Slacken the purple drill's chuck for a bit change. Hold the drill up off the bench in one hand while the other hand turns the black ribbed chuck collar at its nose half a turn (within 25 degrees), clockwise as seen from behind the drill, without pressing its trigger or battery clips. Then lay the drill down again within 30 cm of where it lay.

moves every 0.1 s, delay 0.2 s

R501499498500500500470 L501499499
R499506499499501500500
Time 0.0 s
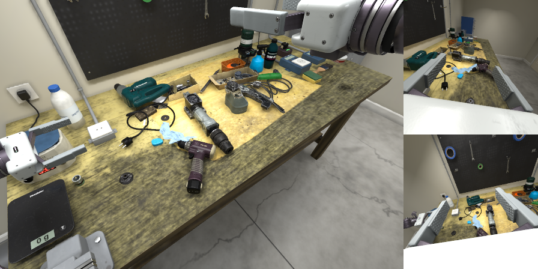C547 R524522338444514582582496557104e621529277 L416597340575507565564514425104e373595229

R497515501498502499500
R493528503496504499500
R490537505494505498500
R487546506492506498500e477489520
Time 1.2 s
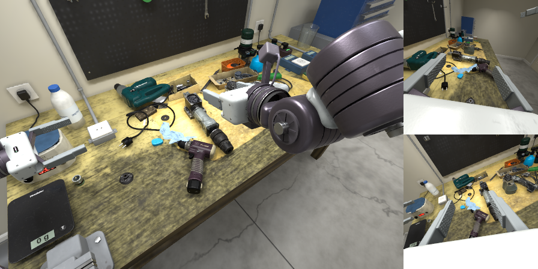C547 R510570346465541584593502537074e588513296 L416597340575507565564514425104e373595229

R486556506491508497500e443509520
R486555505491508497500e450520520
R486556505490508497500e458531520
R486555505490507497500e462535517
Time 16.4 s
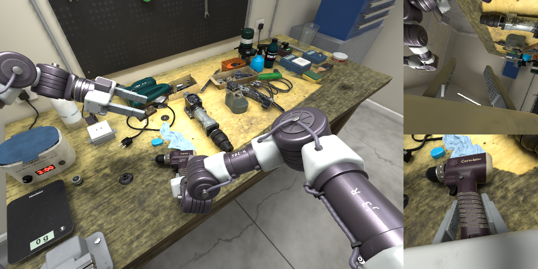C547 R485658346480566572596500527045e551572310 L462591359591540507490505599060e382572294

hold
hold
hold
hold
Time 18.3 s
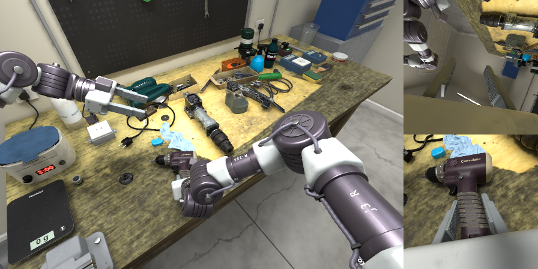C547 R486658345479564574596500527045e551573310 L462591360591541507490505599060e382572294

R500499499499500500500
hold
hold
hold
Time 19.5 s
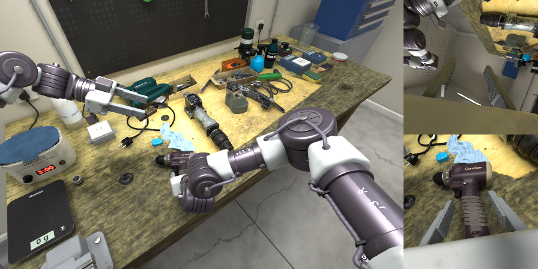C547 R486650345478565572596500529074e553571311 L462591360591540507490505599060e382572295

R499452491506491502500e513467503
R499460493506492502500e513470502
R499474495504494501500
R500487497502497501500
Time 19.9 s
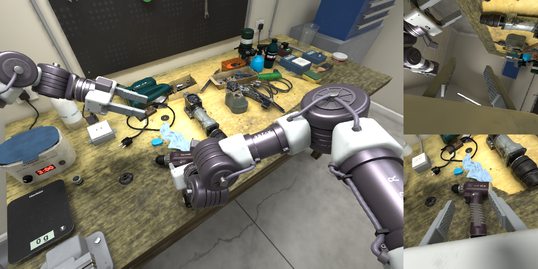C547 R485631342468559574592500540074e559559312 L462591360591540507490505599060e382572295

hold
R501499498
hold
hold
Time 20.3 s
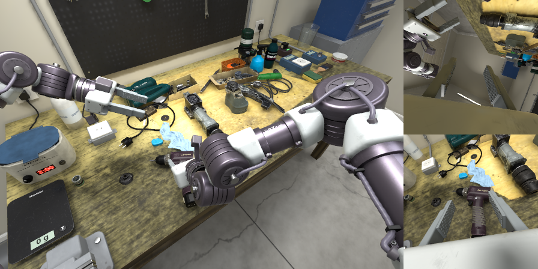C547 R485626342464557574590500544074e563554312 L462591360591541507490505599060e382572294

hold
hold
R500499497
hold
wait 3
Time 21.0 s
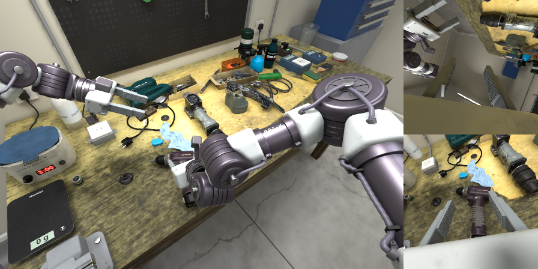C547 R485627341464557574590500544074e562554312 L462591360591541507490505599060e382572295

hold
hold
hold
hold
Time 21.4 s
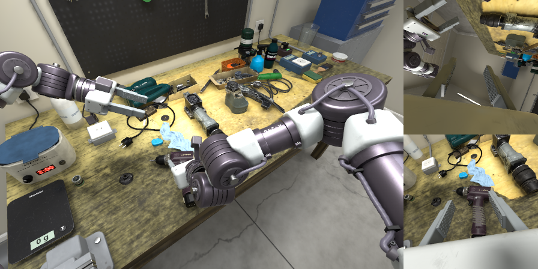C547 R485626341464557574590500544074e562554312 L462591360591541507490505599060e382572295

hold
hold
hold
hold
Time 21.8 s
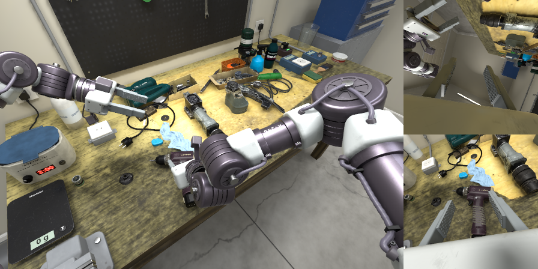C547 R485626341464557574590500544074e562554312 L462591360591541507490505599060e382572295

done
